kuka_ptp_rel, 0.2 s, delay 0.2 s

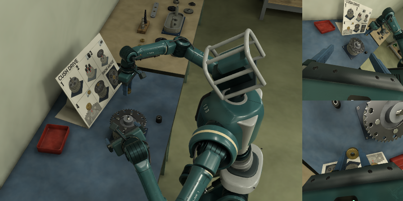R joints 99 18 -84 76 -84 101 -119, 519 -66 1026, 1 1 -100, 4 100 1, 34. L joints 20 69 31 118 -65 87 7, 376 318 1172, 54 -68 -50, -63 -72 30, 110. Torso joints 348. Base. Camera 4 1147 2168, 23 -70 -67, -94 -35 5

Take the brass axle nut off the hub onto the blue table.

R: PTP_REL {A1 -1.57, A2 1.53, A3 -1.00, A4 0.25, A5 -1.16, A6 -1.63, A7 6.43}
R: GRIP(0.0)
